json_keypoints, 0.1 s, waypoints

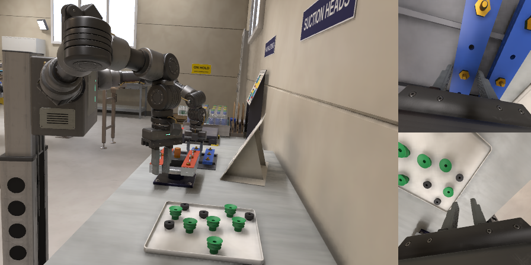R 389 -450 167, 0 0 -100, -84 -55 0, 27. L 607 309 29, 0 0 -100, 97 -25 0, 53. Base. Camera 328 -1397 450, 17 97 -18, 98 -16 7
{"right": {"points": [388.9, -449.8, 286.8, 408.7, -437.1, 166.8, 369.4, -462.8, 166.8]}, "left": {"points": [606.8, 309.1, 149.4, 642.2, 300.4, 29.4, 571.5, 318.4, 29.4]}, "base": [0.0, 0.0, 0.000]}

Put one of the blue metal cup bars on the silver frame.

{"right": {"points": [387.5, -449.2, 287.2, 407.8, -437.3, 167.2, 368.5, -463.1, 167.2]}, "left": {"points": [607.4, 309.2, 149.8, 635.0, 302.3, 29.7, 579.0, 316.5, 29.9]}}
